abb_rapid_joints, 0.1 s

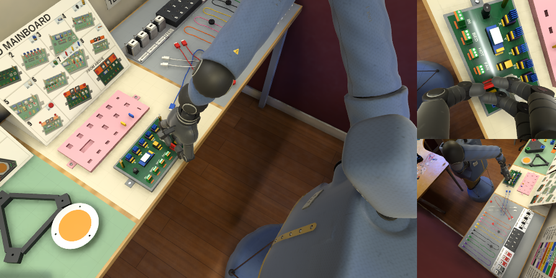R joints 141 21 -123 133 -48 14 -139, 575 -6 762, 21 11 -97, 91 -39 15, 0, tips 0 -13 157, 15 18 160, -15 0 155. Torso joints 320. Base. Camera 233 352 1618, 27 -44 -85, -83 -56 3
MoveAbsJ [141.2,20.9,-123.2,132.6,-47.5,13.8,-139.4], vmax, fine, tool0;
g_MoveTo 0.2;
Set_thumb [0.0,-13.3,156.7];
Set_index [15.2,18.5,159.9];
Set_middle [-15.2,0.3,155.4];
Set_torso [320.1];
Set_base [0.0,0.0,0.0];

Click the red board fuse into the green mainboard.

MoveAbsJ [140.6,21.0,-123.4,131.8,-47.3,15.4,-140.3], vmax, fine, tool0;
g_MoveTo 0.0;
Set_thumb [0.0,-8.8,154.7];
Set_index [15.2,7.0,156.3];
Set_middle [-15.2,2.9,157.4];
